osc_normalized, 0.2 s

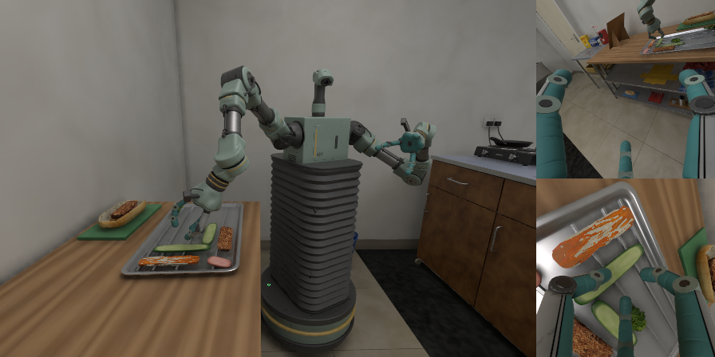R 328 -691 74, -23 -51 -83, -96 -2 28, 44, tips 0 -30 147, 26 15 147, -26 15 147. L 421 71 255, 24 -93 -27, -95 -28 12, 142, tips 0 82 147, 71 -41 147, -71 -41 147. Base. Camera 1025 -805 389, -85 46 -24, 47 88 1

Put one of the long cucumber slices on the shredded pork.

[-0.018, -0.087, -0.116, -0.004, -0.011, 0.013, 0.32, 0.000, -0.013, 0.000, 0.016, 0.007, -0.003, -0.010, 0.006, 0.004, 0.001, 0.003, 0.000, 0.000, 0.000, 0.000, -1.00, 0.000, 0.000, 0.000, 0.000, 0.000, 0.000, 0.000, 0.000, 0.000, 0.000, 0.000, 0.000]
